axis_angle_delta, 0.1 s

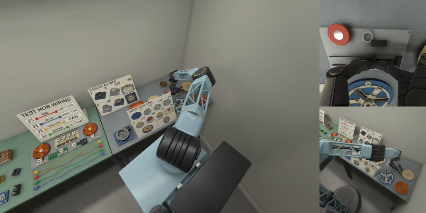R 603 -606 20, -2 -7 -100, -23 -97 7, 7, tips 0 -16 159, 30 124 157, 0 14 161, -30 121 161. Base. Camera -6 155 1132, 43 -38 -82, -67 -75 0

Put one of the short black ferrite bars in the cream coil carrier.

position: 0.0 0.0 -0.1; gripper: 0.4; thumb: 0.0 0.0 -0.1; index: 0.0 -0.4 0.3; middle: 0.0 -0.3 -0.3; ring: 0.0 -0.1 0.0
base: 0.0 0.0 0.0
